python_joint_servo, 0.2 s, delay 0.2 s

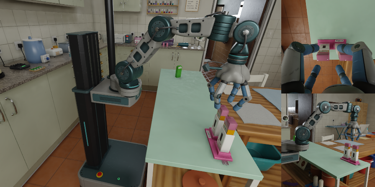R joints 56 -37 31 65 -1 84 -64, 586 -279 242, 0 0 -100, 69 73 0, 73, tips 0 -46 157, 46 0 157, 0 46 157, -46 0 157. Torso joints 579. Base. Camera 363 -879 534, -17 88 -44, 98 21 3
arm.servo_j([0.971, -0.649, 0.539, 1.135, -0.026, 1.464, -1.112])
arm.gripper.move(0.073)
arm.move_thumb(0.000, -0.046, 0.157)
arm.move_index(0.046, 0.000, 0.157)
arm.move_middle(0.000, 0.046, 0.157)
arm.move_ring(-0.046, 0.000, 0.157)
torso.move(0.579)
base.move(0.000, 0.000, 0.000)

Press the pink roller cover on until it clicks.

finish()
